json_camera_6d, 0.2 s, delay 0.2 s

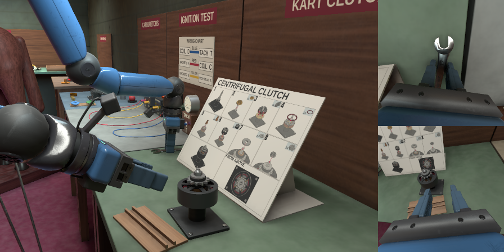R -66 87 566, 71 35 60, 57 21 -80, 44. L -72 81 1194, -8 97 24, -19 -25 95, 27. Base. Camera 1234, 2 -97 -25
{"right": {"position": [-0.066, 0.087, 0.566], "rotation": [0.410, -0.911, 0.048, 0.567, 0.213, -0.796], "gripper": 0.044}, "left": {"position": [-0.072, 0.081, 1.194], "rotation": [-0.978, -0.033, -0.208, -0.193, -0.253, 0.948], "gripper": 0.027}, "base": [0.000, 0.000, 0.000]}

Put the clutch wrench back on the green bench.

{"right": {"position": [-0.066, 0.087, 0.566], "rotation": [0.411, -0.910, 0.049, 0.566, 0.213, -0.796], "gripper": 0.044}, "left": {"position": [-0.078, 0.050, 1.185], "rotation": [-0.978, -0.029, -0.207, -0.193, -0.254, 0.948], "gripper": 0.027}, "base": [0.000, 0.000, 0.000]}
